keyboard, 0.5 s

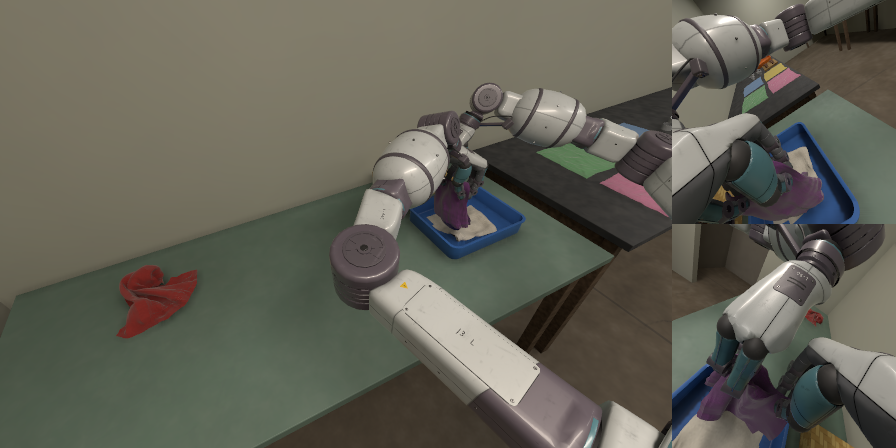R 319 574 877, 0 100 1, -91 0 -42, 2, tips 23 48 152, 31 70 154, 6 71 153. L 350 573 786, 0 100 0, -90 0 -43, 0, tips 24 -51 151, 31 -71 154, 5 -70 153. Base. Camera 773, -4 65 76, 100 5 0

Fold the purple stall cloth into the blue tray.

R> x2
